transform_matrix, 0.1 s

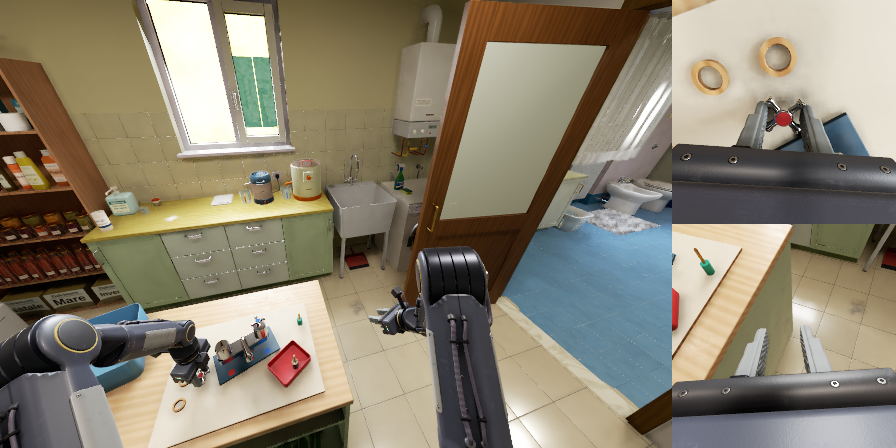R 561 -224 140, 64 43 -64, 56 -83 0, 34. L 498 371 27, 0 0 -100, 98 -20 0, 34. Base. Camera 63 -11 822, 85 -12 -51, -13 -99 0
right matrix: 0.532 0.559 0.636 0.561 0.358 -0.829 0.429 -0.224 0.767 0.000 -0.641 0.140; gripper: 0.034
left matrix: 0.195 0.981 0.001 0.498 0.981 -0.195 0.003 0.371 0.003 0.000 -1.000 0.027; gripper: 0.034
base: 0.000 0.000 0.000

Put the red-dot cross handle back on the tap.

right matrix: 0.532 0.559 0.636 0.561 0.358 -0.829 0.429 -0.225 0.767 0.000 -0.641 0.140
left matrix: 0.195 0.981 0.001 0.498 0.981 -0.195 0.003 0.370 0.004 0.000 -1.000 0.026; gripper: 0.000
